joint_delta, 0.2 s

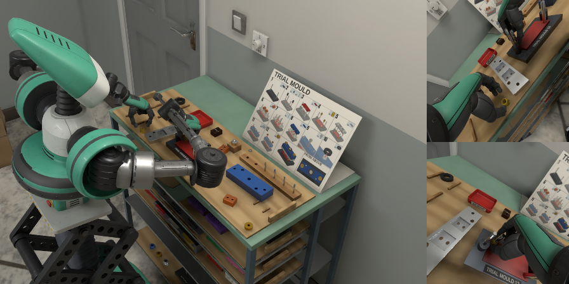R joints 83 26 -86 109 42 -79 89, 485 50 57, -2 19 -98, 100 0 -2, 5, tips 16 32 125, 16 61 125, 7 44 68, -10 41 60, -21 40 55. L joints 79 90 -84 140 58 -51 39, 395 231 54, -1 0 -100, -94 35 1, 32, tips 15 -24 124, 24 -70 125, 7 -70 125, -10 -40 66, -21 -39 59. Torso joints 239. Base. Camera -306 -1141 1121, 49 63 -61, 79 -61 0

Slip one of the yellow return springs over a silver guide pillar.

R499500499499499501500501t500499500i500501500m500500500r500500499l501500500 L483496488496471515512492t500496500i500504500m500505500r500500500l500500500 B500500500
